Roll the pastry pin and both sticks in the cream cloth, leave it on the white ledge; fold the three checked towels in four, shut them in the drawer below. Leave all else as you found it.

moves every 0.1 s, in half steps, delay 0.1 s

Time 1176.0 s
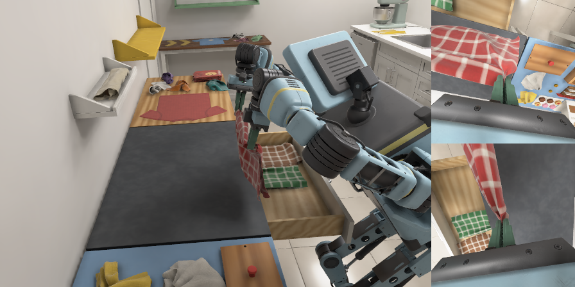C527 R517627566481597485402480493003e563614628 L522628494477597498507499400003e561594424

R506496502
hold
hold
hold
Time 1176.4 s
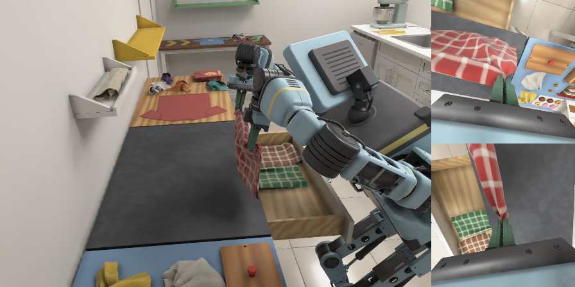C527 R517626567481597485402480493003e564614628 L522627494477597498507499400003e561594424

R498500500
hold
hold
hold
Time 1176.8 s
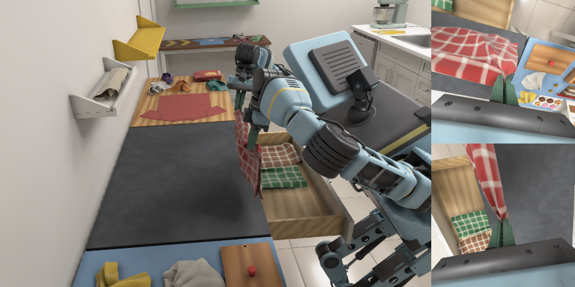C527 R517626566481597485402480493003e563614628 L523627494477597498507499400003e561594424

hold
hold
hold
hold
